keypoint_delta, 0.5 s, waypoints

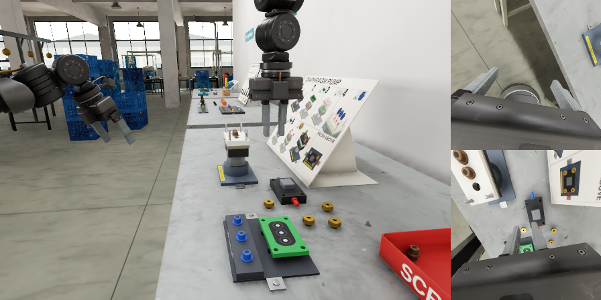R 110 142 607, 0 100 0, 100 0 10, 24. L -310 187 734, 32 91 27, 81 -11 -58, 110. Base. Camera 298, -1 29 96, 100 2 0

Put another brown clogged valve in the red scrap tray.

R424488598500501500500500500 L500500500 B500500500
